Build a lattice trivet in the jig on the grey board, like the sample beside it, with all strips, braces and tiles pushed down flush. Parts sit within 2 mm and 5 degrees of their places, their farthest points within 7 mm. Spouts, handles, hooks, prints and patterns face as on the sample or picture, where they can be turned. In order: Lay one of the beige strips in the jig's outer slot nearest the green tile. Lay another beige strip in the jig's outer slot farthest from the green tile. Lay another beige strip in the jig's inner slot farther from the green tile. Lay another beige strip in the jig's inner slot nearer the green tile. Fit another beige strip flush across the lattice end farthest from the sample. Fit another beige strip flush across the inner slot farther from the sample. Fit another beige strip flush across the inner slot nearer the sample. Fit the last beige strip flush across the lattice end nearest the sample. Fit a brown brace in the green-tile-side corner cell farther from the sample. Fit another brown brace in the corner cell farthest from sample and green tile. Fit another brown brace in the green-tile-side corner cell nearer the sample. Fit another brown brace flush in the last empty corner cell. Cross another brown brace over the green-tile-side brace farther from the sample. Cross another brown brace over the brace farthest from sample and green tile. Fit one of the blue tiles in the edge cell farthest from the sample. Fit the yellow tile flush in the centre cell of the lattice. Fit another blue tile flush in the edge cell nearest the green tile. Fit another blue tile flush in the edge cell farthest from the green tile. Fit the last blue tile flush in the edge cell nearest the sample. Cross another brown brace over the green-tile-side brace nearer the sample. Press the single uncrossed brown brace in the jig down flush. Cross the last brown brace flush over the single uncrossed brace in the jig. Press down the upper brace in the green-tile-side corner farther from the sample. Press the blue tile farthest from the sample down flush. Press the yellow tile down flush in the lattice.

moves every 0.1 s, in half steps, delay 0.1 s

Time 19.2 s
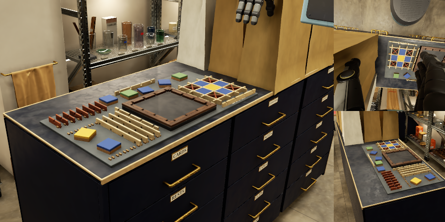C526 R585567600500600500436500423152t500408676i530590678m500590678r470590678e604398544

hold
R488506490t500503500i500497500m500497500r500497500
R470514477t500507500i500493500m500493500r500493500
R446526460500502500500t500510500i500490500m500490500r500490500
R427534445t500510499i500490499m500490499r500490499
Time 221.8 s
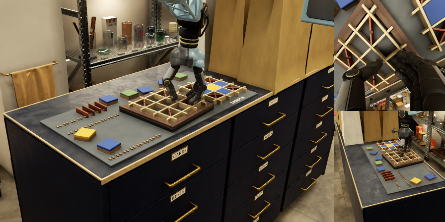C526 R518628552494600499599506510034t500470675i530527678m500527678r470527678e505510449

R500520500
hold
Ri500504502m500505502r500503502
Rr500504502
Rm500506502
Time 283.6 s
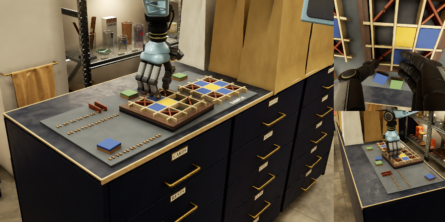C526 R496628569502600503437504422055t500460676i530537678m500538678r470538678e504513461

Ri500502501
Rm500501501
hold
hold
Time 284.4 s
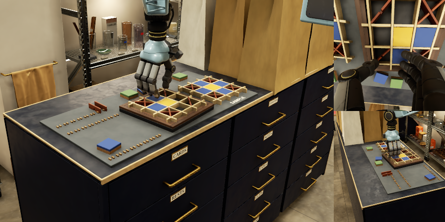C526 R496626567502600502433503426056t500460675i530540679m500539678r470538678e504513460

R476492436500562500500e503476449
R473498433500568500500m500499500e504478451
R474500432498570501500e505478453
R474500432499570503500e507478452
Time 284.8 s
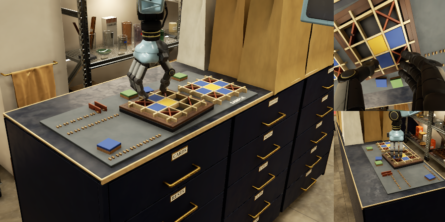C526 R490624552503600501405503468056t500459675i530539679m500539678r470539678e505507448

R474500432499570503500e508480453
R474498430499570503500e510482453
R476500431498570501500e510484454
R474500432498570501500e510478454
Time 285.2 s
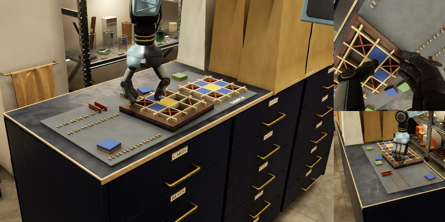C526 R485624540502600500401501511056t500459675i530539679m500538678r470539678e506504440

R474500432501570502500e512482453
R474500430501570502500e515482450
R474498430501570502500e516484452
R474500432499572503500e515484454
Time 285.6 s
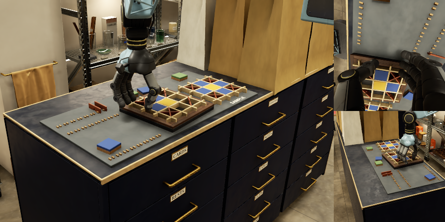C526 R479624524501600500422500562056t500459675i530539679m500538678r470539678e510499427

R473500433501572502500e518484455
R474498430500570500500e517484458
R474498430500570500500e518484457
R476504431501570502500e521494453
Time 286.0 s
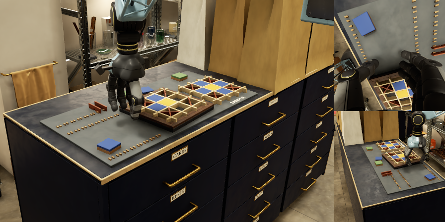C526 R474624510500600501462500592056t500459675i530539679m500538678r470539678e513496418

R473498433501568502500e520488456
R474500432501568502500e519490461
R475500434502568499500e519494461
R476502436502566499500e521500462
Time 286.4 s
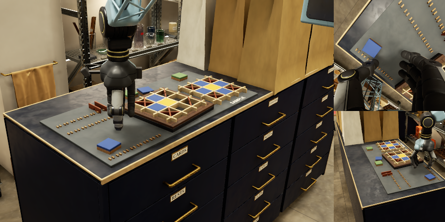C526 R469624498500600502504498600056t500459675i530539679m500538678r470539678e516494412

R478508439500562500500e518506469
R480514447500556500500e513510478
R485524463500544500500e507518483
R490530476500530500500
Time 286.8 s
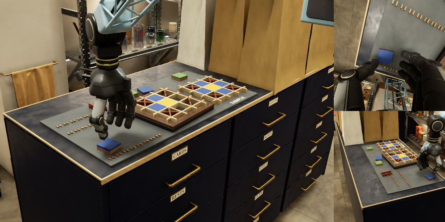C526 R464627486501600503547497588056t500459675i530539679m500538678r470539678e520496404

R496526488500516500500
hold
hold
hold
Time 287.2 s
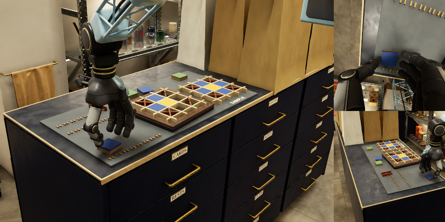C526 R463630484502600503554497584056t500459675i530539679m500538678r470539678e520498404

hold
R498504501500502500500
R499508503500504500500
R499510503
R499512503
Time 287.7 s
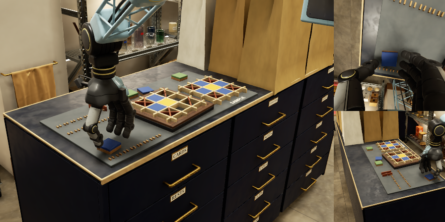C526 R463631485502600503555497584056t500459675i530539679m500538678r470539678e520499405

R498512501
R500512500
R500510500
R501512502
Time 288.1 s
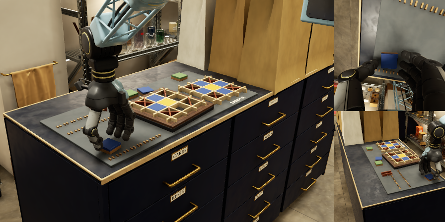C526 R463633485502600503555497584056t500459675i530539679m500538678r470539678e520500405

R501512502e499514503
R500512500e502514499
R500508500
hold
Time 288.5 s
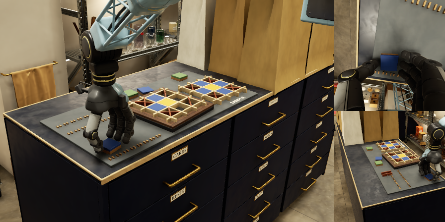C526 R463636485502600503555497584056t500459675i530539679m500538678r470539678e520503406

hold
hold
Rt500502501i500496500m500497500r500497500
Rt500506501i500494500m500495500r500493500
Rt500509500m500495500r500495500
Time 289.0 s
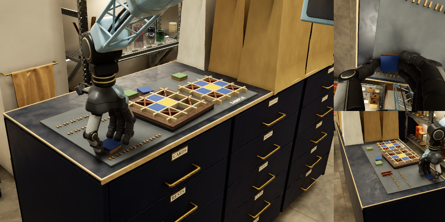C526 R463636485502600503555497584055t500459676i530538679m500538678r470538678e520503406

Rt500505500i500494500m500495500r500495500
Ri500495500m500495500r500495500
Rt500506498i500497499m500496499r500497499
Rt500516495i500494498m500492498r500494498
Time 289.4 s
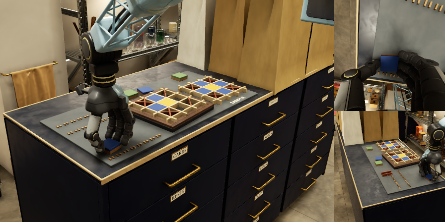C526 R463636485502600503555497584046t500464676i530531679m500533679r470532678e520503406

Rt500524492i500490497m500489497r500490497
Rt500522493m500488497
Rt500522493i500489497m500486496r500489497
R500492500r500488497
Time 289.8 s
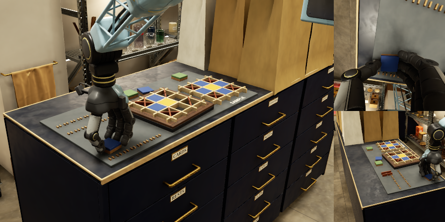C526 R463636485502600503555497584043t500467675i530530678m500533678r470532678e520503406

R500478500
R505462506
R518448518500502500500e503468492
R534448536e498466501
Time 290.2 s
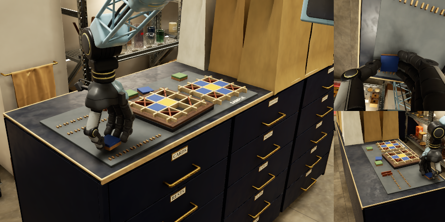C526 R463632485502600503555497584043t500467675i530530678m500533678r470531678e520500405

R556462561500502500500e491472513
R570478581500504500500e482482527
R579494590e480498535
R579496590500504500500e477498543
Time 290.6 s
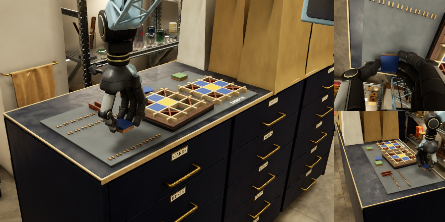C526 R475624499501600502557497582043t500467675i530530678m500533678r470531678e517494409

R582500591499504498500e473502549
R584500590501506497500e474504551
R582500591e473506557
R582500591502504499500
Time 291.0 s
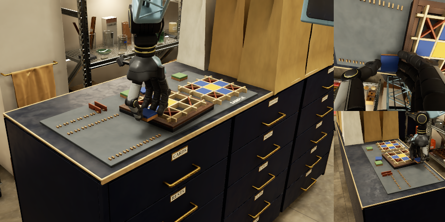C526 R490624514502600502559497581043t500467675i530530678m500533678r470531678e513494417

R582500591500504500500
R576500587500504500500e478522563
R568500577500504500500e483532551
R556504561502504499500e488528542
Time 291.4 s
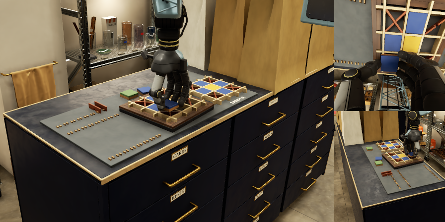C526 R508624535502600502561497579043t500467675i530530678m500533678r470531678e507497434

R539512541e490518539
R522518525e495520525
R509512509
hold
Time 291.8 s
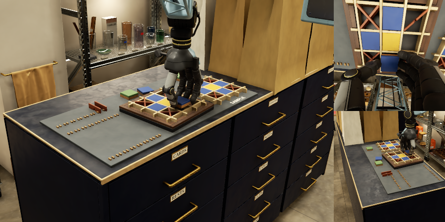C526 R515627542502600502563497578043t500467675i530530678m500533678r470531678e506501440

hold
hold
R500502500
R499502498
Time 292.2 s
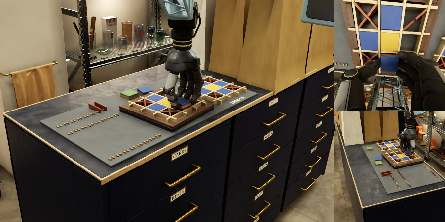C526 R515627542502600503563497578043t500467675i530530678m500533678r470531678e506501439

R498504496503498501500
R499506498
R500508500
R501508502
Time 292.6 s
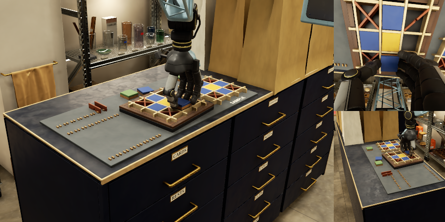C526 R515628542502600504562496578043t500467675i530530678m500533678r470531678e506502438

R501508502
R502508499
R502510499
hold
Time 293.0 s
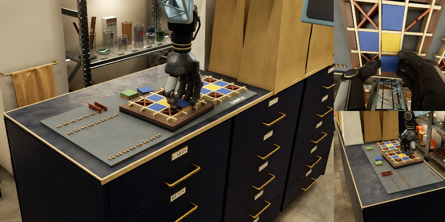C526 R515629542501600504562496578043t500467675i530530678m500533678r470531678e506502439

hold
R500506500t500518495i500492498m500488497r500490498
R502504499t500508498i500497499m500495499r500496499
Rt500499500i500501500m500500501r500501500
R502500499m500501500
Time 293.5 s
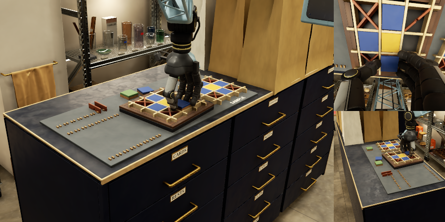C526 R515629542502600504562496579045t500466675i530530677m500534678r470531677e506502439

R502490499i500501500r500501500
R502478499t500499500m500501499r500501500e501490497
R498470492496500502500t500498500i500502500m500502500r500502500e501482493
R495474480495500503500t500496500i500504500m500504500r500504500
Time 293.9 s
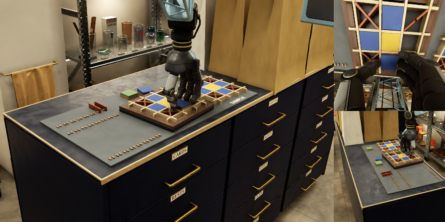C526 R515626542502600504562496578047t500465675i530532678m500535678r470533677e506501438

R492486471493502504500t500496500i500506500m500503500r500504500
R491496464495502503500r500504500
R492502466493500504500
R493504472491500505500e500492500
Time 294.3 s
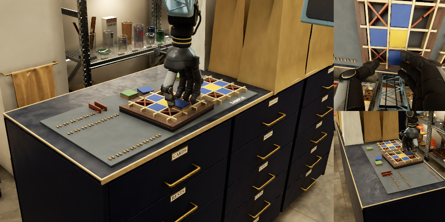C526 R513624534499600499562501578054t500461675i530537678m500538678r470537677e507495436

R496508488
R499512498
R500514500
R501514497i500501501r500500501
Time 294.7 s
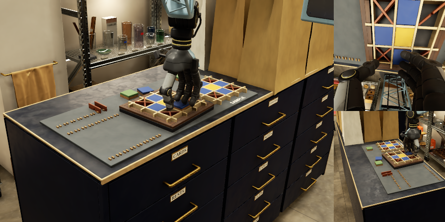C526 R513625533498600497563504578054t500461675i530537677m500538677r470538677e507496436

R501516497
R499516498m500500501
R500518500
R502518499
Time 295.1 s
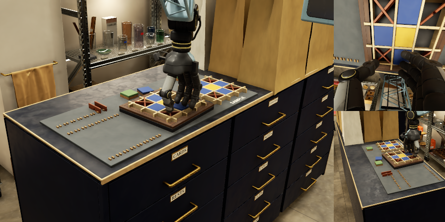C526 R512627533498600497563504578055t500461675i530538678m500539678r470538678e507497436

R502518499e499514503
R500518500m500500501e499516503
hold
R499516498496500502500i500502501
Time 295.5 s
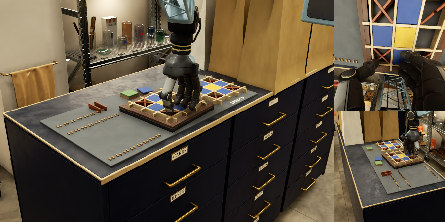C526 R513628533498600498563502578053t500461675i530537677m500537677r470538678e507499436

hold
Ri500503502m500502502
hold
Ri500504501
R499512498i500504501m500503502
R500496500
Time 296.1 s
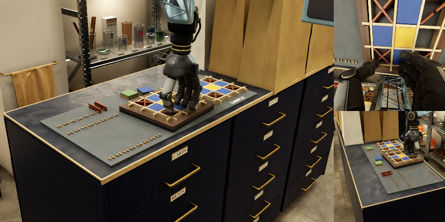C526 R513628533498600499563502578053t500461675i530537678m500537677r470538678e507499435

R496478509495494503500i500504501
R482474536496480502500i500501501e491492531
R466478566500464500500i500499500m500499500e489512548
R453490589501450497500m500498499e486528565
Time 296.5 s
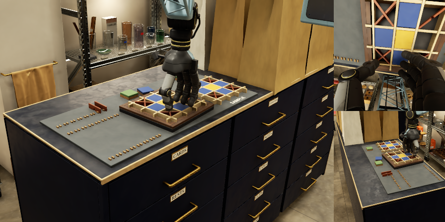C526 R511625535497600497558504581056t500461675i530540679m500540679r470538678e506497438

R448498601502442499500i500498499e487538576
R445498604503440501500e489538584
R447498603503440501500e492532585
R445500604503440501500e495534588
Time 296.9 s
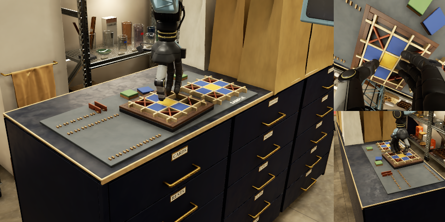C526 R500624557500600497518503598054t500461675i530538678m500538678r470538678e503505457

R445500604503440501500e499532586
R444500602504440503500e502530591
R447502599504442503500e505526589
R453508589504448503500e508524586
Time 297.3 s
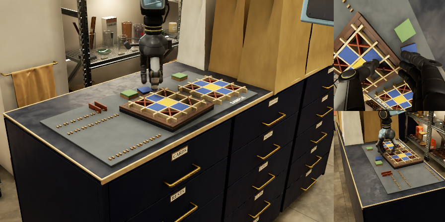C526 R488624579501600498475502597054t500461675i530538678m500538678r470538678e504511476

R461516574504456503500e509524571
R474526547502470504500e509526549
R485530523502484504500
R495522507501494502500
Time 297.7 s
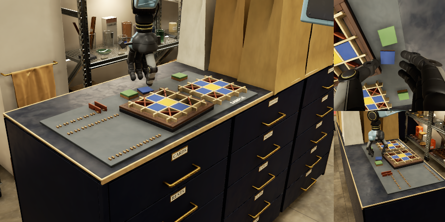C526 R482628592501600499449501586054t500461675i530538678m500538678r470538678e506516488

R498510501
R500502500501500502500
hold
hold
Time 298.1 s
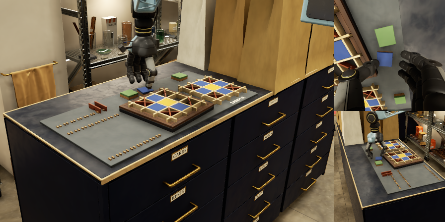C526 R481630592500600500448500585054t500461675i530538678m500538678r470538678e506517488

R501504497
R501510497500502500500
R504514498
R502514499500502500500
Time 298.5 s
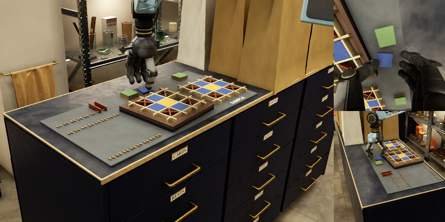C526 R481631592500600500449500586054t500461675i530538678m500538678r470538678e506518488

R499510503
R495506507
R495502512
R496502513
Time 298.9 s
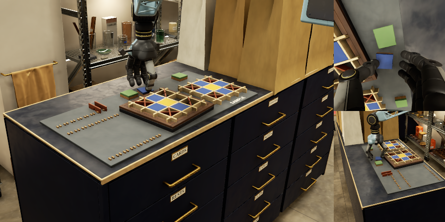C526 R481633592500600500449500586054t500461675i530538678m500538678r470538678e506518489

R496500513t500499501
R493500513
R491502513e505510506
R493502513t500501500
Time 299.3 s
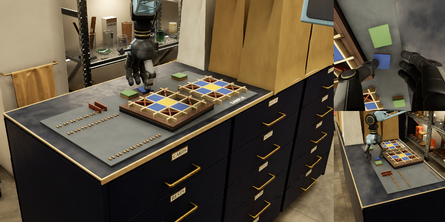C526 R480633595500600499449501586057t500458676i530538678m500538678r470538678e507519493

hold
Rt500503500
R506500490
R511498481503500501500t500504499
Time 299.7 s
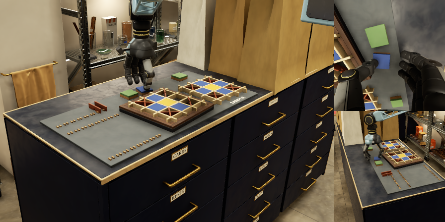C526 R479633596500600499449501586057t500458676i530538678m500538678r470538678e507520493

R514498475504500503500
R514496475506500504500
R511496486t500499500
hold
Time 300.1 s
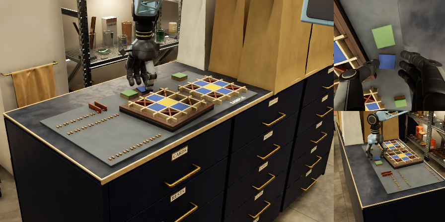C526 R482633592498600502449497586053t500462676i530538678m500538678r470538678e506518486

hold
hold
R500500500m500499500r500499500
R500504500t500501500i500499500
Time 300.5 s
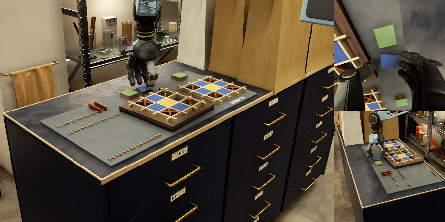C526 R482633592498600503449497586054t500461676i530538678m500538678r470538678e506518486

R502510499
R502512499
R502512499
R500512500e504516498
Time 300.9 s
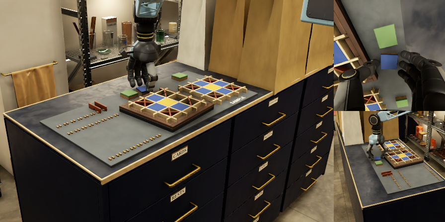C526 R482634592498600503449497586053t500461676i530537678m500537678r470537678e506519486

R500512500e504514498
R500508500500498500500
hold
hold
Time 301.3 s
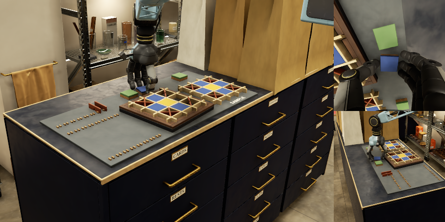C526 R482636592498600503449497586053t500461676i530537678m500537678r470537678e506521486

hold
Rt500501500i500498500m500498500r500498500
Rt500505500i500495500m500494500r500494500
Ri500495500
Rt500505500i500495500m500494500r500494500
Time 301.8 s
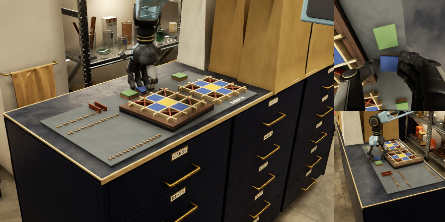C526 R482636592498600503449497586047t500464676i530534678m500534679r470533678e506520486

Rt500499500i500495500m500499500r500496500
Rt500508498i500497499m500495498r500496498
Rt500517495i500494498m500491497r500493497
Rt500524493i500491498m500488497r500490497
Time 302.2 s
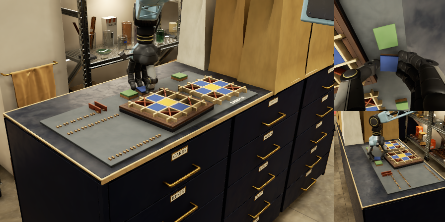C526 R482636592498600503449497586044t500465676i530530678m500532678r470531678e506520486

Ri500491498
Rm500486497r500489498
R500496500i500490497r500488497
R500482500
